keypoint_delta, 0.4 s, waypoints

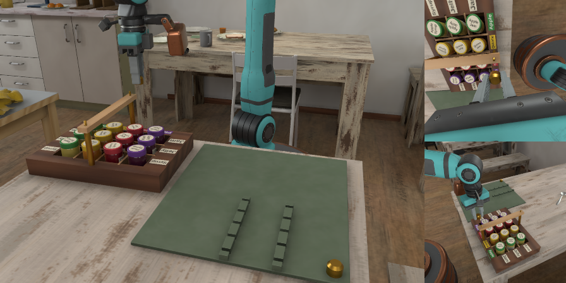R -198 275 1003, 1 100 -1, 14 1 99, 24. Camera 467, 0 42 91, 100 1 0

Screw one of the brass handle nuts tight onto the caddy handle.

R472516506503501526493501479
